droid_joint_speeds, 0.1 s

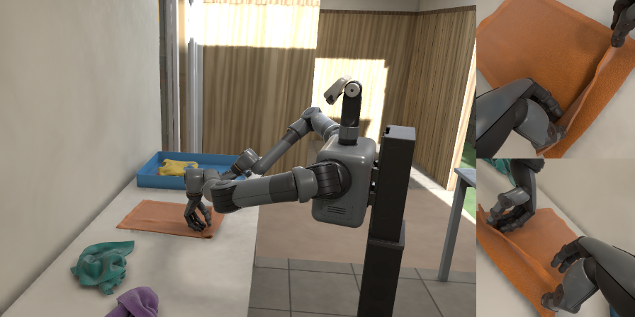R joints 82 77 -109 117 33 -26 70, 589 -175 878, 9 2 -100, 89 45 9, 48, tips 16 15 124, 26 79 125, 6 79 125, -15 79 121. L joints 70 33 -74 81 80 -72 59, 578 -2 833, -57 -11 -81, -82 11 56, 16, tips 17 -30 123, 25 -62 124, 6 -63 124, -14 -62 121. Torso joints 623. Base. Camera -96 1387 1605, 34 -89 -30, -93 -37 3

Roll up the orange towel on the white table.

[0.00, 0.00, 0.00, 0.00, 0.00, 0.00, 0.00, 0.50, 0.000, 0.000, 0.000, 0.000, 0.000, 0.000, 0.000, 0.000, 0.000, 0.000, 0.000, 0.000, -0.01, 0.07, 0.01, 0.10, -0.10, 0.09, 0.04, 0.78, 0.000, 0.000, 0.000, 0.000, 0.000, 0.000, 0.000, 0.000, 0.000, -0.001, -0.010, 0.000, 0.000, 0.000, 0.000, 0.00]
